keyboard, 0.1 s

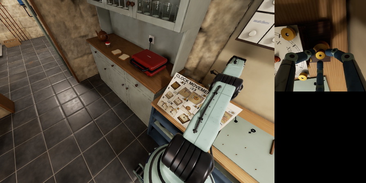R 637 632 584, -3 100 -1, 100 3 -5, 31, tips 0 -23 147, 20 12 147, -21 11 147. Base. Camera 1529, 0 75 66, 100 0 0

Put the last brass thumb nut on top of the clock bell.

> a1 r2 w1 i1 q12 x1
